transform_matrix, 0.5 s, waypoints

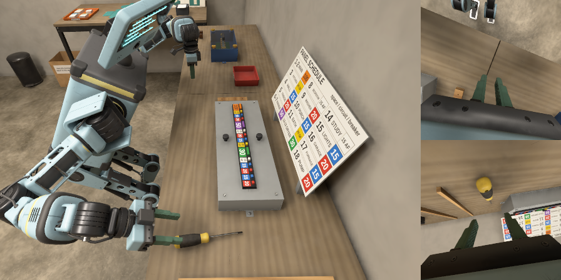R 293 -625 960, 85 3 -53, -4 100 0, 58. L 420 180 973, -1 0 -100, 2 100 0, 20. Base. Camera 350 -949 1565, 10 73 -68, 99 -15 -2
right matrix: -0.530 -0.037 0.847 0.293 -0.020 0.999 0.030 -0.625 -0.848 -0.001 -0.530 0.960; gripper: 0.058
left matrix: -1.000 0.020 -0.009 0.420 0.020 1.000 0.004 0.180 0.009 0.004 -1.000 0.973; gripper: 0.020
base: 0.000 0.000 0.000

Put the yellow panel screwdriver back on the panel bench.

right matrix: -0.529 -0.038 0.848 0.284 -0.020 0.999 0.032 -0.625 -0.849 0.000 -0.529 1.009
